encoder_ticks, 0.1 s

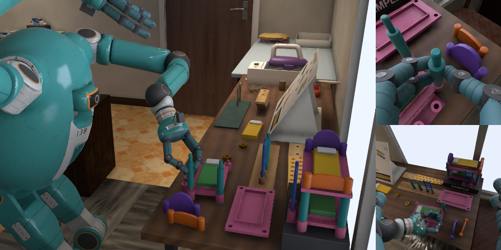R joints 65 113 18 130 -76 73 -36, 404 -237 484, 83 24 -50, 24 -97 -8, 126, tips 0 -75 146, 12 74 147, -12 74 147. L joints 98 31 -77 108 -143 56 -35, 489 -170 94, 46 -60 -65, -82 -57 -5, 9, tips 0 13 144, 12 -13 146, -12 -13 146. Torso joints 411. Base. Camera 611 -1115 599, -12 92 -37, 99 13 -1
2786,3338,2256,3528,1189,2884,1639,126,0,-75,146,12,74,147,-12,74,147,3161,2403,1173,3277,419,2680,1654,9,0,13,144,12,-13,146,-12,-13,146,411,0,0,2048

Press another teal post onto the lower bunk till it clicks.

2786,3338,2256,3528,1189,2884,1639,126,0,-75,146,12,74,147,-12,74,147,3154,2400,1169,3273,410,2676,1654,0,0,-23,120,12,18,128,-12,18,128,411,0,0,2048
